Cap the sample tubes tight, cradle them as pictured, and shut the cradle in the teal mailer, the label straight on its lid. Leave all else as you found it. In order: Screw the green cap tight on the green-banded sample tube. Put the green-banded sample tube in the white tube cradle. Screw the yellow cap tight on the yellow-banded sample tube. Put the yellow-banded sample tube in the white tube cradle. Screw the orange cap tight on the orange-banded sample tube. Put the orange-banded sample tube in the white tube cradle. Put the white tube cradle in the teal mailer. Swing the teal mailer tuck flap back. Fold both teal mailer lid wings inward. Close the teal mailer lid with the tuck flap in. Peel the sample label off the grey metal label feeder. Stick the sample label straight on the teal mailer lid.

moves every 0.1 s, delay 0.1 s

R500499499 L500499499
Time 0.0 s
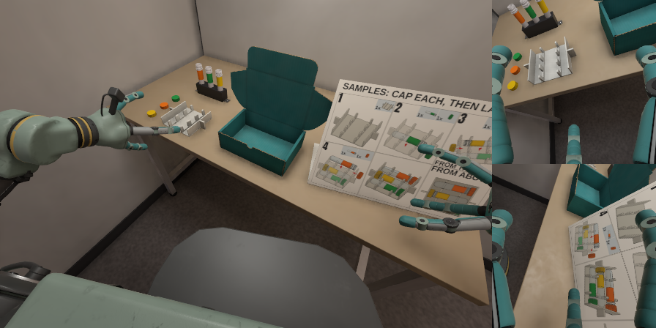C550 R584583301430543557565502576142t500418647i571541647m429541647e632602213 L437586355542549576590487459142t500582647i571459647m429459647e367588266

R500497499 L500497499
R500492499e500493501 L500492499e500493501
R500485499e500486500 L499485499e500487500
R500478499e500478500 L499478499e500479500
R500472499e501474501 L499472499e500473501
R499468499e502471502 L500467499e499469503
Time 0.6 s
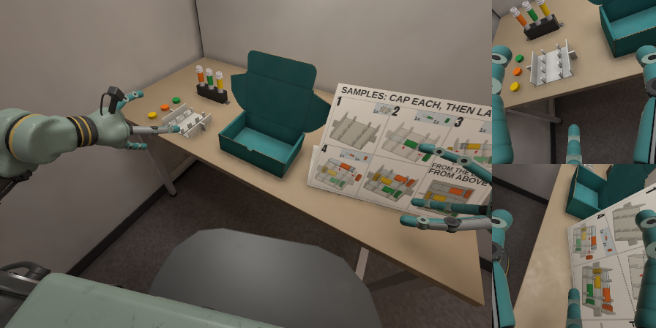C550 R585583301430543557565503576142t500418647i571541647m429541647e633600213 L437585355542549576590487459142t500582647i571459647m429459647e367587267

R499467499e502470502 L500467499e499469503
R500470499e501471501 L500470499e500471501
R500470499e501472501 L500471499e500472501
R500472499e500473500 L500472499e500473500
R500471498e500473500 L500471499e500472500
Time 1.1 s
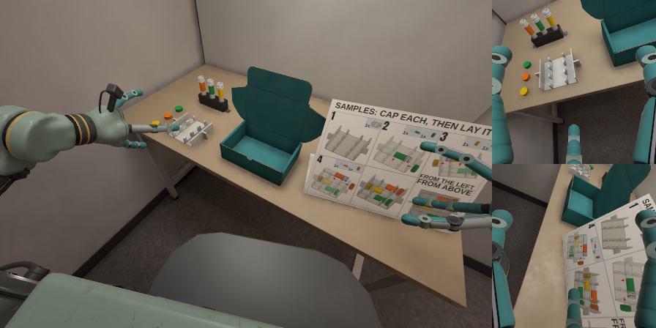C550 R584582301430544557564503576142t500418647i571541647m429541647e633600214 L437584355542549576590487459142t500582647i571459647m429459647e366587267

R500472498e500473500 L500472498e500473500
R500473499e500474500 L499473498e500474500
R499475499e500475500 L499474498e500475500
R500474499e500475500 L500474499e500475500
R500472499e500473501 L500472499e500473501
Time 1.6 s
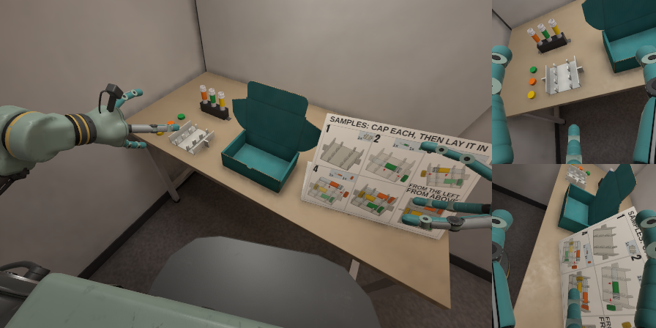C550 R584582301430543557565503576142t500418647i571541647m429541647e633601214 L437584355542549576590487459142t500582647i571459647m429459647e366587267

R500472499e500473501 L500472499e500473501
R500475499e499474500 L499475499e501475500
R500481499e497479498 L500481499e502481498
Re497487498 L500488499
L500495499
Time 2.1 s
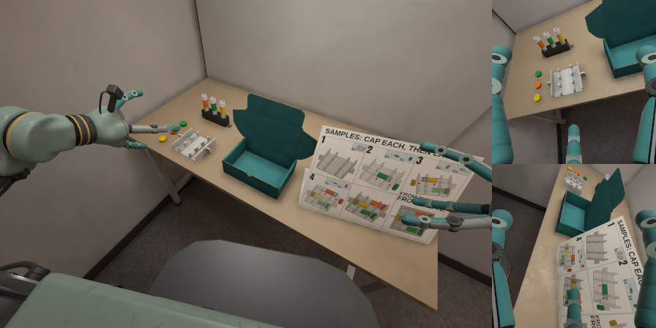C550 R584582301430543557564502576142t500418647i571541647m429541647e633601213 L437585355542549576590487459142t500582647i571459647m429459647e366587267

hold
R500498499
hold
hold
R494499502497501501500t500502500i498499500m502499500 L498501502497498497500t500497500i498501500m502501500
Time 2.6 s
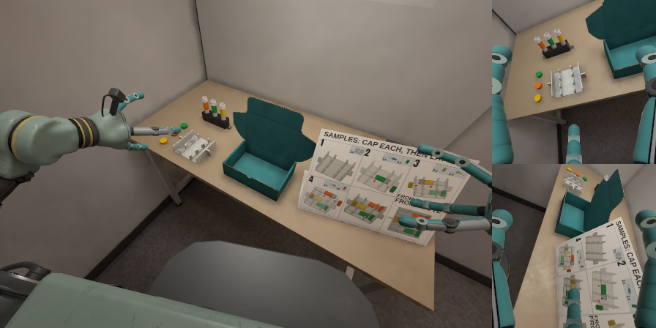C550 R585584301430543557565503576142t500418647i571541647m429541647e632602213 L437586355542549576590487459142t500582647i571459647m429459647e367589266

R487500507492503503500t500511500i491495500m509495500 L497506507492494494500t500489500i490506500m510506500
R474502518484507506500t500512500i490494500m510494500 L494516518483488488500t500488500i490506500m510506500
R463504527477511508500t500510499i491495499m509495499e512484545 L491524527475482483500t500490500i491505500m509505500
R454506534472515510500t500507499i491495499m509495499e508487562 L488530535469476479500t500493500i491505500m509505500
R450507537469517511500t500505500i490494500m510494500e499493575 L487533538467471478500t500495500i490505500m510506500
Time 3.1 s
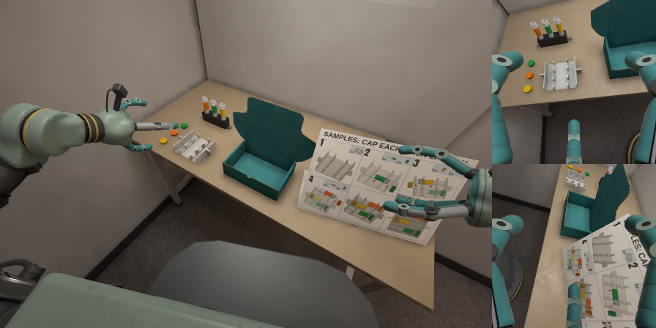C550 R577585307431548554569518570123t500431647i560535647m440535647e635598221 L435591360540556573592471473123t500569647i560465647m440465647e368588272

R447507539468519511500t500505500i489494500m511494500e487498586 L487535540466467479500t500495500i491505500m509506500
R445507539467521510500t500506500i489494500m511494500e475501593 L488536540465464480500t500494500i491506500m510506500
R442507537467522510500t500508500i490494500m510494500 L490536537466461481500t500493500i490506500m510505500
R441509532467524509500t500508500i490494500m510494500 L494534532467459483500t500492500i490506500m510505500e532500546
R439512521468524508500t500509500i490494500m510494500 L503528519468457486500t500492500i490506500m510506500e525488541
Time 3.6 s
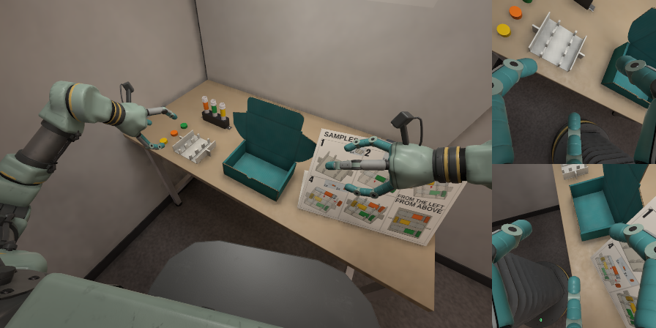C550 R555589322437563546578555532092t500441646i544526646m456526646e629597256 L430607376530578555575445538094t500560647i546474647m454474647e379592290

R437515508469525507500t500509500i490494500m510494500 L512522506469455488500t500492500i490506500m510506500e519477538
R435518496470526507500t500509500i491495500m509495500 L521516491471453491500t500492500i489506500m510506500e515473533
R435520489470527506500t500512500i496497500m504497500 L527512482472451494500t500491500i495503500m505503500e516473531
R434521486471528505500t500512500i497498500m503498500e449497546 L531510477474450497500t500488500i496502500m504502500e519473531
R435521486471529504500t500505500i498499500m502499500e452488543 L532510477475449499500t500488500e524476531
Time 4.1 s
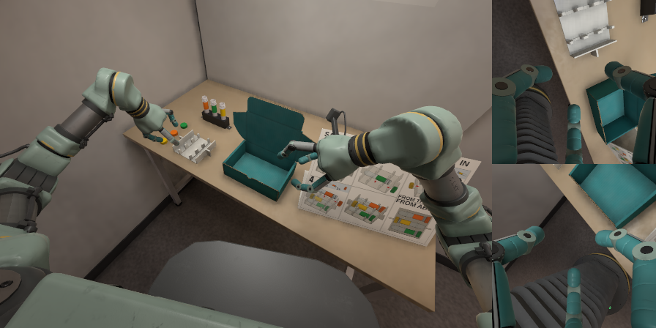C550 R528597326445575535572565474062t500455647i531518647m469518647e608599283 L435618378517594530520467592064t500546647i532482647m468482647e387584304

R438520486473529503500t500509498i485491495m515491495e455482539 L531511478478451502500t500495498i490505497m510506497e526480530
R442519487475527502500t500504500i499500500m501500500e456483534 L529510480480454503500t500498500i499501500m501501500e528483528
R454515489481522501500t500512497i488493496m512493496e464485526 L523507483485464504500t500498500e524488522
R468510492487516501500t500500501i506504502m494504502e475487518 L517504487490474504500
R483505494493509501500e487493509 L510501492494485503500t500498500
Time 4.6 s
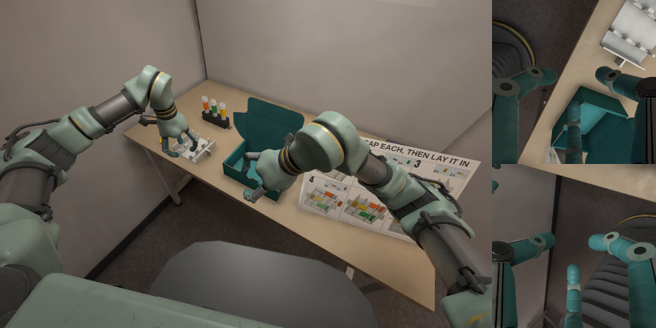C550 R503607320454585524550547427041t500468645i524513645m476514645e589593299 L447624369503600505454497589051t500536647i528484647m472484647e396575316

Re495496504
hold
R500499499
R500499499500500500500
hold
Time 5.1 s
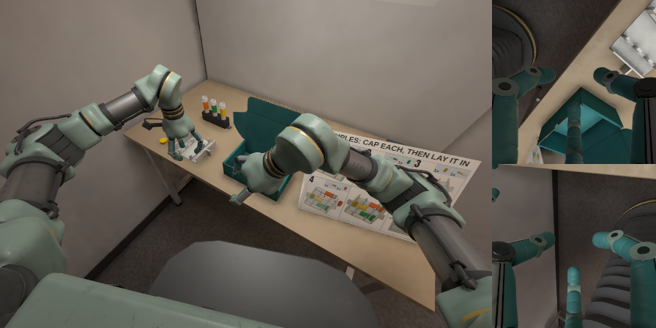C550 R498608319455587523543543421051t500466647i529517646m471517646e585590302 L449624367500600500443500582052t500534647i529483647m471483647e399574318

hold
R502498498 L501498498
R502497497 L501497497
hold
hold
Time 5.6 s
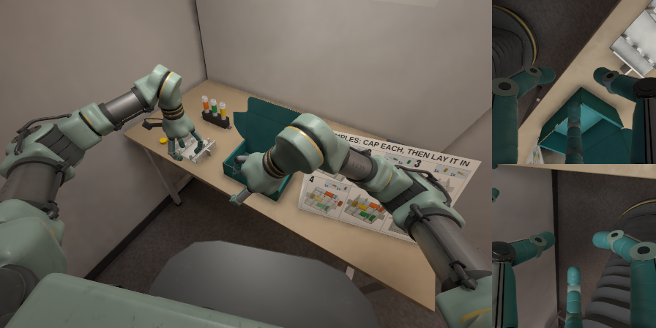C550 R498608319455587523543543421051t500466647i529517646m471517646e585590302 L449624367500600500443500582052t500534647i529483647m471483647e399574318

L501498498
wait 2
B501501500
B504506498
B509514495
B514523491
